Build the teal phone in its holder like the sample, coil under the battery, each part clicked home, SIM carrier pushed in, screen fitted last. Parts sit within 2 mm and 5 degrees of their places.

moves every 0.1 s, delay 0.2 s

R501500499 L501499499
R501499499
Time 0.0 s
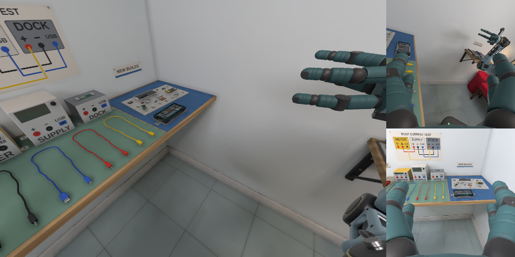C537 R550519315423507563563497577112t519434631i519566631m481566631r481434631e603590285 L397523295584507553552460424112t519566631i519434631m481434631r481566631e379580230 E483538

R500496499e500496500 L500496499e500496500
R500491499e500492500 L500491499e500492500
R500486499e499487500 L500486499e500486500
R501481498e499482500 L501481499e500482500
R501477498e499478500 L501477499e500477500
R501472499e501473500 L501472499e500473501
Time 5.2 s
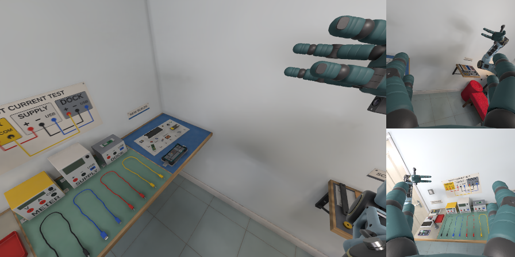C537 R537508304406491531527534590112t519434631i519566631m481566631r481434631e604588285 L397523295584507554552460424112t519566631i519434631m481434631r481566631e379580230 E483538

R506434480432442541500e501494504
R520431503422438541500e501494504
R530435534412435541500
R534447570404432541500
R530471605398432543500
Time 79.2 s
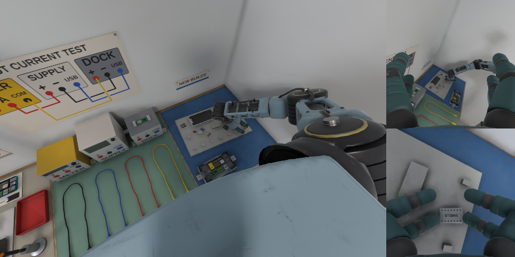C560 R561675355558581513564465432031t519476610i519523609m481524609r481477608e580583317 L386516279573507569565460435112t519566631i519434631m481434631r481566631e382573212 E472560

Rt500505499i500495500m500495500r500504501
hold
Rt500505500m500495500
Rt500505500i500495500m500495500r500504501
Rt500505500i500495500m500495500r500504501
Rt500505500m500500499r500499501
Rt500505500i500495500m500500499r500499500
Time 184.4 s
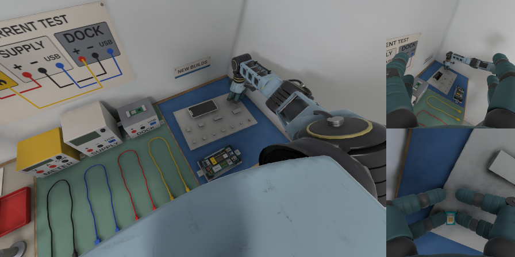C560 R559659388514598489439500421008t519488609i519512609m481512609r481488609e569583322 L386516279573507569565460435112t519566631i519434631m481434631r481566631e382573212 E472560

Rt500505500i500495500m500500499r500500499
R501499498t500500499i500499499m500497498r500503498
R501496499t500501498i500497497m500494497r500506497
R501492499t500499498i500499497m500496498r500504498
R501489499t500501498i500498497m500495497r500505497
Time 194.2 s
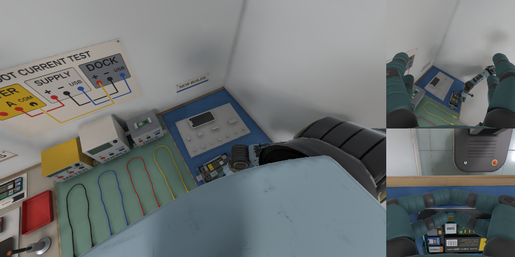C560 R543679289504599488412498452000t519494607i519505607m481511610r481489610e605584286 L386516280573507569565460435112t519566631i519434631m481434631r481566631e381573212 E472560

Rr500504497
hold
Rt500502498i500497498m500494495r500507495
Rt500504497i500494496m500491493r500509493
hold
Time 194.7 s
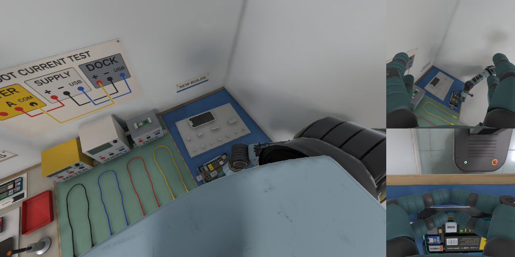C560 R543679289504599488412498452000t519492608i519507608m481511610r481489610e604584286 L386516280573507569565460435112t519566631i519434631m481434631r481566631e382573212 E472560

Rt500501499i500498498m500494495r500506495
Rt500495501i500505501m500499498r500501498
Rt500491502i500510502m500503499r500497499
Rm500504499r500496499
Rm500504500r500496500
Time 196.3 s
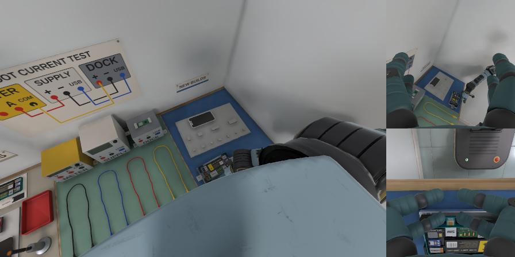C560 R544680287503600493412500452014t519485609i519515609m481515609r481485609e606582285 L386516280573507569565460435112t519566631i519434631m481434631r481566631e381573213 E472560

R502505498
hold
hold
hold
Rt500505500i500495500m500495500r500505500
hold
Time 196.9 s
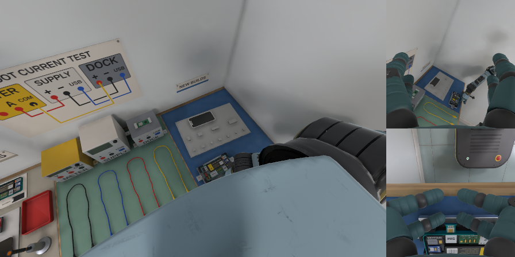C560 R545682286503600495412500452014t519485609i519515609m481515609r481485609e606583283 L386516280573507569565460435112t519566631i519434631m481434631r481566631e381573212 E472560

Rt500505500i500495500m500495500r500505500
Rt500505500i500495500m500495500r500505500
Rt500505500i500495500m500495500r500505500
Rt500505500i500495500m500495500r500505500
Rt500501500i500499500m500499500r500501500
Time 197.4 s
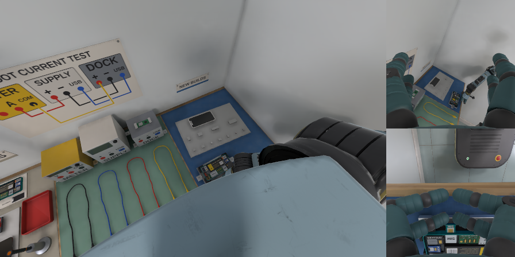C560 R545682286503600495412500452003t519490609i519510609m481510609r481490609e606583283 L386516280573507569565460435112t519566631i519434631m481434631r481566631e381573213 E472560

R500500501t500504497i500495496m500495496r500505496
R498501504t500502498i500497498m500497498r500503498
R497501506
R497500507
R497500507
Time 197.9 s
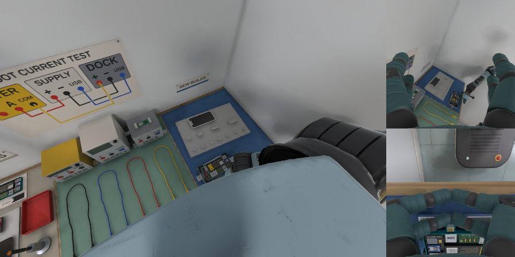C560 R544682287503600495412500452000t519494609i519507609m481506608r481494608e606583283 L386516280573507569565460435112t519566631i519434631m481434631r481566631e381573213 E472560

R497500506
R498500506
R498500505
R498500504m500498499r500502499
R498500504i500498499
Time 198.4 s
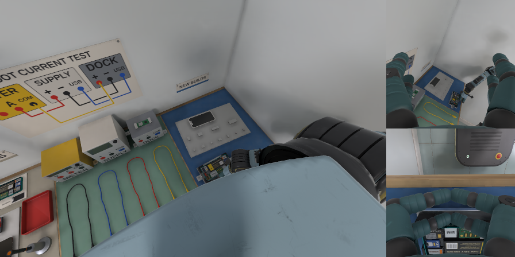C560 R543682289503600495412500452000t519494609i519507609m481506609r481494609e605585284 L386516280573507569565460435112t519566631i519434631m481434631r481566631e382573212 E472560

hold
R500500501500500500500t500501500
R502500498
R503499495t500500499r500501499
R504492494
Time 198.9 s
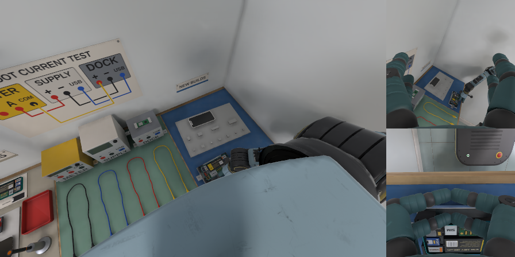C560 R542682291503600496412500452000t519494609i519507609m481507609r481494609e604585285 L386516280573507569565460435112t519566631i519434631m481434631r481566631e381573213 E472560

R504483493
R505470492t500501499
R505464490
R504471492m500499499
R502484496
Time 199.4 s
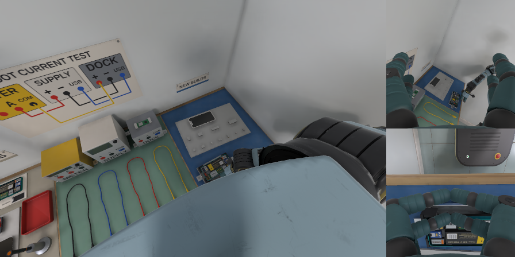C560 R544675288503600496412500452000t519493609i519506609m481506609r481493609e606581285 L386516280573507569565460435112t519566631i519434631m481434631r481566631e382573212 E472560

hold
hold
hold
hold
hold
Rt500501500i500499499
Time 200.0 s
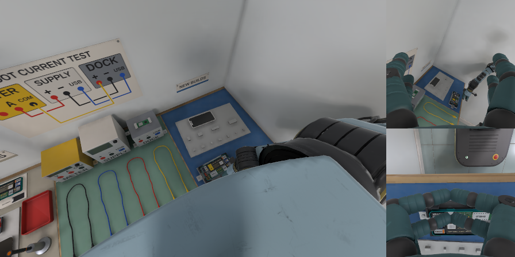C560 R544670287503600496412500452000t519493609i519506609m481507609r481493609e608575288 L386516280573507569565460435112t519566631i519434631m481434631r481566631e382573212 E472560

R501500499t500496506i500505507m500504507r500496507
Rt500478520i500523520m500523520r500477520
Rt500455523i500546523m500546523r500454523
Rt500446515i500551516m500551516r500449516
Rr500462506
Rt500481498i500520500m500520500
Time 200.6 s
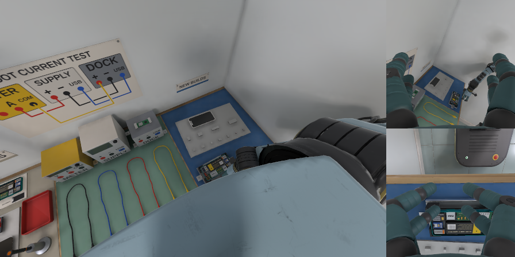C560 R544670286503600495412500452053t519464631i519533630m481533630r481467630e608575288 L386516280573507569565460435112t519566631i519434631m481434631r481566631e382573212 E472560

Rt500494498i500512498m500512498r500488498
hold
R500499501500501500500t500505500i500496499m500496499r500504499
R498494508501505500500t500513500i500489499m500489499r500511499
R494489517501510500500i500489500m500489500r500512500
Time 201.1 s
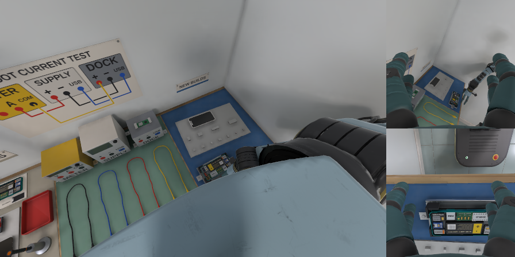C560 R544670286503600495412500452112t519434631i519565631m481565631r481436631e608575288 L386516280573507569565460435112t519566631i519434631m481434631r481566631e381573212 E472560

R489487531501517500500t500511500i500489500m500489500r500511500
R484488544501524499500t500503501i500494501m500494501r500506501
R479490557502531499500t500513501i500479501m500480501r500520501
R476491566502537499500t500503500i500496500m500496500r500504500
R474493571502540500500t500513499i500482499m500482499r500519499
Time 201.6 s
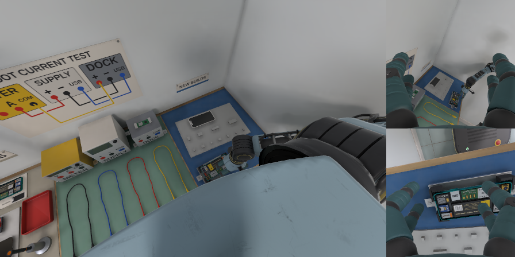C560 R540666298503600496404501472085t519449632i519550632m481550632r481450632e607576290 L386516280572507569565460435112t519566631i519434631m481434631r481566631e381573213 E472560

R473496572503541500500t500497499i500506499m500506499r500494499e465544504
R473498572503541500500i500506499m500506499
R473501572503541500500
R473503573503541500500
R473506573503541500500
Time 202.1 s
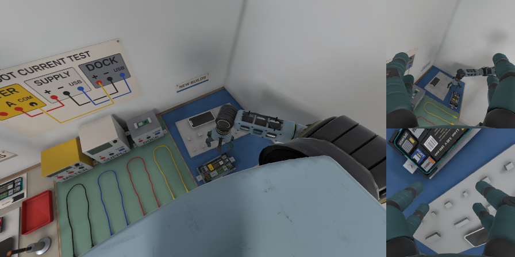C560 R529664328502600497405503530074t519454631i519544632m481544632r481456632e595592292 L386516280572507569565460435112t519566631i519434631m481434631r481566631e381573212 E472560

R473509573503541500500
R474512571503540500500
R477515563503535500500
R481517551503529500500
R487518536503521500500
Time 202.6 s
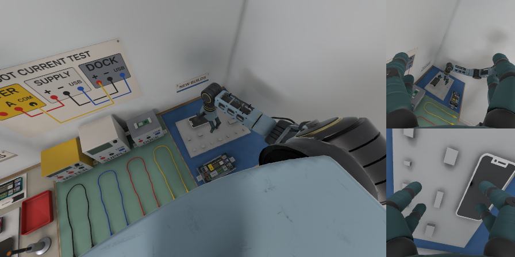C560 R517667358501600498438502578078t519453631i519547631m481547631r481453631e571603302 L386516279572507569565460435112t519566631i519434631m481434631r481566631e382573212 E472560

R493517523502514500500
R498512512502507500500
hold
hold
hold
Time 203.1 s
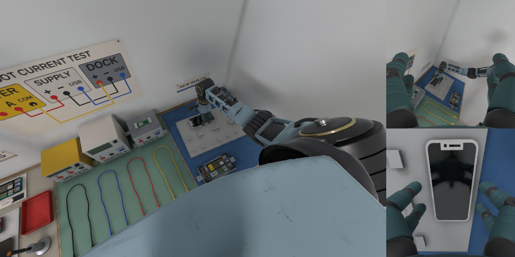C560 R512674371500600499460501591078t519453631i519547631m481547631r481453631e555601309 L386516279572507569565460435112t519566631i519434631m481434631r481566631e382573212 E472560

hold
R501505500
R501510500
R501513500
R501513499
